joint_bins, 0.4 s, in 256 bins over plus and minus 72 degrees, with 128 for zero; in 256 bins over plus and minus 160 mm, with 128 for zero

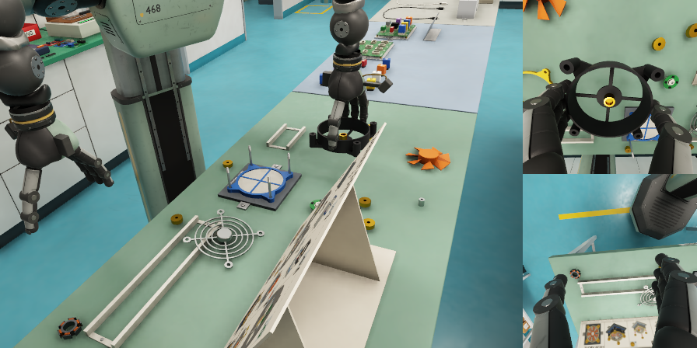R joints 125 79 -127 130 -84 3 25, 366 -386 165, -1 0 -100, -41 91 0, 126, tips 0 -75 145, 23 73 146, 0 74 147, -23 73 147. L joints 107 39 -121 114 -66 5 -87, 476 197 118, 0 -2 -100, 35 -93 2, 115, tips 0 66 146, 23 -62 148, 0 -66 147, -23 -63 148. Torso joints 754. Base. Camera 1059 -462 573, -68 49 -54, 62 78 -8

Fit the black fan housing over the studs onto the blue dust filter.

128 128 128 128 128 128 128 255 128 128 128 128 128 128 128 128 128 128 128 128 124 111 138 140 125 124 161 201 128 128 128 128 128 128 128 128 128 128 128 128 128 128 128 128
